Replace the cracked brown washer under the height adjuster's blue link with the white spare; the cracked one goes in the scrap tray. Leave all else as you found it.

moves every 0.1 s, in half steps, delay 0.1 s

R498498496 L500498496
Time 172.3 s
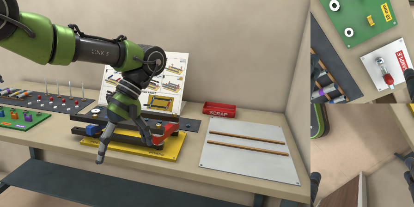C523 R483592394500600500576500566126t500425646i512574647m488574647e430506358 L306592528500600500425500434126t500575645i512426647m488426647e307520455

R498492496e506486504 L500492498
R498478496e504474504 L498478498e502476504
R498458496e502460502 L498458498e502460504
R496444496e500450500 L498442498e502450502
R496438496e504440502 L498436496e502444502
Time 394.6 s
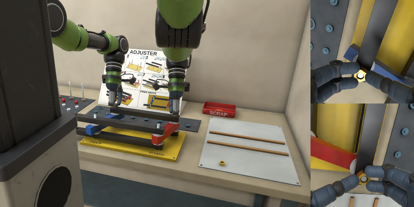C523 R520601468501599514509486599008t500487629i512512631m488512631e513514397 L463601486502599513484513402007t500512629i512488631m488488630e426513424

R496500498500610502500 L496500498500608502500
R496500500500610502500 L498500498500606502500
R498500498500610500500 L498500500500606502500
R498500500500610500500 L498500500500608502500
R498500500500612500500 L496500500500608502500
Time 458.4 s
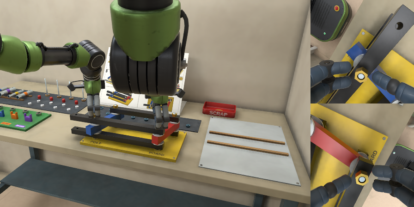C523 R505601444501600494520493402028t500477629i512522630m488522630e498524347 L448601462503599486479514597027t500522629i512477630m488478630e405522381

R498498500500480500500 L500498500500480500500t500501500i500501500
R498496500500454500500 L500498500500454500500
R498498498500422500500 L498498500502422500500
R500498500500396500500 L498498498502396502500
R498498500500382500500 L498496498502382502500
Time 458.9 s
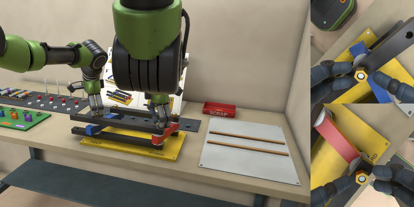C523 R505601444504600494548493412028t500477629i512522631m488522630e498524348 L448601462507599488452514587028t500523629i512478631m488478630e406521383

R498496500500376500500 L498496500502378504500
R496496500500374502500 L498498500502376504500
R498496500500374502500 L498498498502376504500
R498498498500374502500 L498498498502376504500
R498498498500374502500 L498496498500376504500
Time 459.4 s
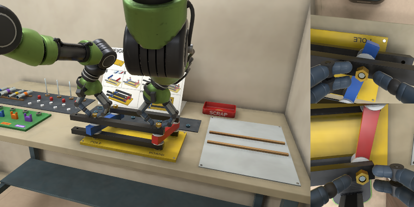C523 R505601444508600499598492481028t500477629i512522631m488522630e502520358 L448601462512599498403512519028t500523629i512478631m488478630e412518390

R498498498500374502500 L498496498498376504500
R498496498498374500500 L498496496498376504500
R498496496498374500500 L498498496498374502500
R498496496498374500500 L498498496498374502500
R498498496498374500500 L496498498496374502500
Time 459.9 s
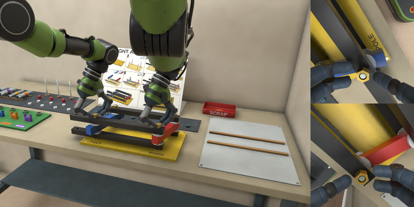C523 R505601444506600506576492565028t500477629i512522631m488522630e503514371 L448601462508599507424511436028t500523629i512478631m488478630e415512399

R498498496498374500500 L498496498496376502500
R498498498498374500500 L498498498496376500500
R500496496498374500500 L500498496496376500500
R500496498498374498500 L498498496496376500500
R500496496498374498500 L498498496496376498500
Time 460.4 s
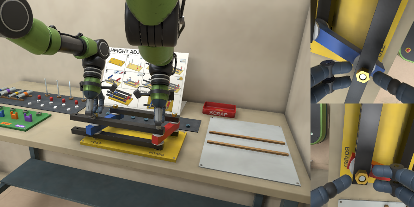C523 R506601444499600508497492600028t500477629i512522631m488522630e499510378 L448601462500600509501509400028t500523629i512478631m488478630e413511403

R498498496498374498500 L498498496498374498500
R500498496500374498500 L500496496500374498500
R500498498500374498500 L500496496500374498500
R500498498500374498500 L500498496500376498500
R500498498500374498500 L500498498500376498500
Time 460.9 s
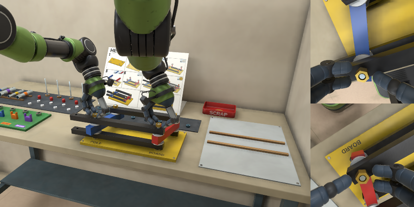C523 R505601445494600505420492560028t500477629i512522631m488522630e495514371 L448601462494600505578508438028t500523629i512478631m488478630e406517395

R500500496500374498500 L500498498500376498500
R500500496500374498500 L500500498500376498500
R498500496500374498500 L500500496500376498500
R498500498500374498500 L498500496502376498500
R500500498502390498500 L500500498502390498500
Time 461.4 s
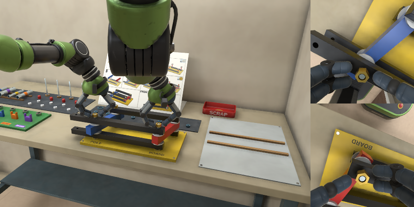C523 R505601444493600498404492474028t500477629i512522631m488522630e494520359 L448601462492600498597508522028t500523629i512478631m488478630e401522384

R502500498502414498500 L502498498502414498500
R502498498502446498500t500505500i500495500m500495500 L502498498502444498500t500495500i500505500m500505500
R500498498502472500500
Rt500505500i500495500 Li500505500m500505500
Rt500505500i500495500m500495500 Lt500495500i500505500m500505500
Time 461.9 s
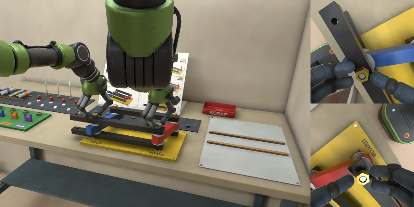C523 R505601444495600495427493432020t500481629i512518631m488518630e495523351 L448601462495600495576507565020t500519629i512482631m488482630e400524378

Rt500505500i500495500m500495500 Li500505500m500505500
R500498498500500500500t500505500i500495500 Lt500496500i500505500m500505500
Rt500499500i500495500m500495500 Lt500500501i500505500m500505500
Ri500495500m500495500 Lt500501500i500505500m500505500
Rt500502499i500499499m500499500 Li500500499m500505500
